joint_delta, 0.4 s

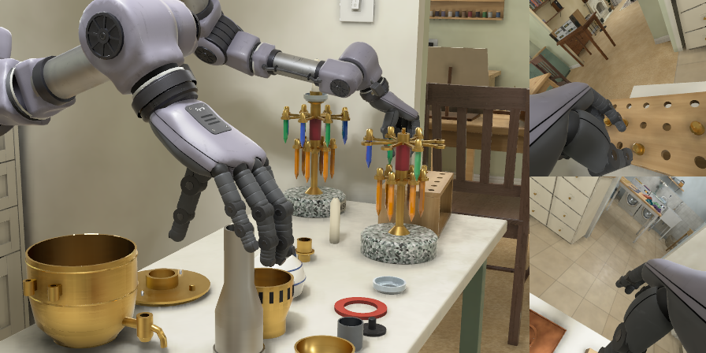R joints 25 25 86 26 -74 -2, 600 -441 271, 0 0 -100, 100 0 0, 96, tips 15 -12 123, 26 105 124, 5 106 125, -16 106 122, -40 102 103. L joints -8 45 87 15 -56 56, 421 619 164, 0 0 -100, -69 -72 1, 12, tips 15 -27 124, 22 -65 125, 5 -43 74, -11 -40 66, -27 -38 59. Torso joints 706. Base. Camera 989 -1107 506, -45 86 -22, 88 47 1

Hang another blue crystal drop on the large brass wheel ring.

R500500499501500500500 L511478475480516490501t500500500i501500500m500500500r500500500l500500499
